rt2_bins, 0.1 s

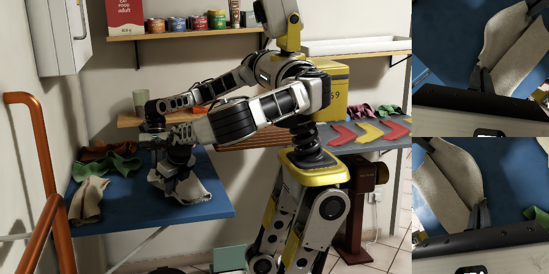R 457 -114 49, 6 41 -91, 96 -27 -5, 4. L 423 63 49, 21 -36 -91, -78 -62 6, 5. Base. Camera 452 1213 588, -12 -94 -31, -99 14 -5

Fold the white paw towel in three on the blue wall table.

0 126 128 130 133 126 135 242 126 128 130 123 123 120 255 128 128 128
